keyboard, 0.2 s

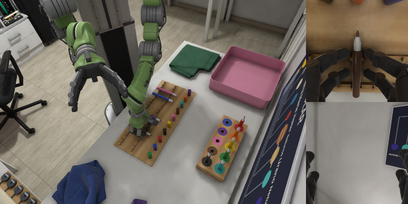R -187 449 362, 33 21 -92, 93 10 35, 126, tips 18 -74 147, 18 74 147, -18 74 147, -18 -74 147. L -112 841 474, 0 100 1, -52 1 -85, 21, tips 18 18 147, 18 -19 146, -18 -19 146, -18 19 146. Base. Camera 1634, -6 80 60, 100 7 0

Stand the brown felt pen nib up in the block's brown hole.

L> f5 x8 thumb 0 -6 -1 index 0 4 0 middle 0 4 0 ring 0 -4 0
